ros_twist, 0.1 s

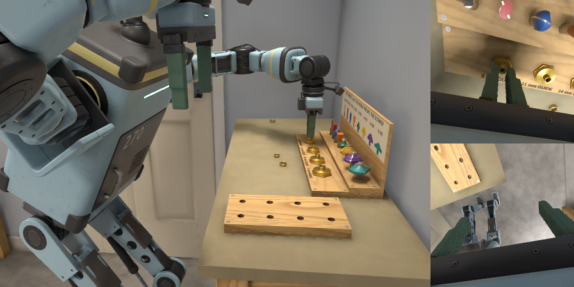R 349 -275 301, 1 -1 -100, 0 -100 1, 110. L 536 332 54, 0 0 -100, 12 -99 0, 12. Base. Camera 509 -751 396, -25 91 -33, 97 25 -4

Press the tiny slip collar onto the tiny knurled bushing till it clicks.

right_twist: {linear: {x: 0.000, y: 0.000, z: 0.000}, angular: {x: 0.00, y: 0.00, z: 0.00}}
right_gripper: {position: 0.110}
left_twist: {linear: {x: 0.000, y: 0.000, z: 0.000}, angular: {x: 0.00, y: 0.00, z: 0.00}}
left_gripper: {position: 0.010}
cmd_vel: {linear: {x: 0.000, y: 0.000}, angular: {z: 0.00}}
